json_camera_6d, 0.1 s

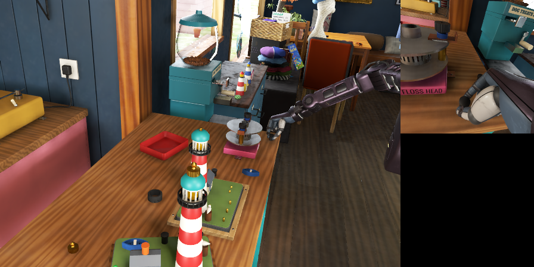R 281 11 1434, -39 92 9, -69 -35 63, 3, tips 13 27 104, 13 48 105, 6 37 58, -9 34 52, -18 34 47. Base. Camera 652, 5 -90 -44
{"arm": {"position": [0.281, 0.011, 1.434], "rotation": [-0.610, -0.182, -0.771, -0.693, -0.351, 0.630], "gripper": 0.003, "thumb": [0.013, 0.027, 0.104], "index": [0.013, 0.048, 0.105], "middle": [0.006, 0.037, 0.058], "ring": [-0.009, 0.034, 0.052], "little": [-0.018, 0.034, 0.047]}, "base": [0.000, 0.000, 0.000]}

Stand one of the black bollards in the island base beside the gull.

{"arm": {"position": [0.287, -0.010, 1.398], "rotation": [-0.586, -0.168, -0.793, -0.728, -0.320, 0.606], "gripper": 0.000, "thumb": [0.014, 0.040, 0.100], "index": [0.015, 0.034, 0.100], "middle": [0.006, 0.037, 0.056], "ring": [-0.009, 0.034, 0.051], "little": [-0.018, 0.034, 0.045]}, "base": [0.000, 0.000, 0.000]}
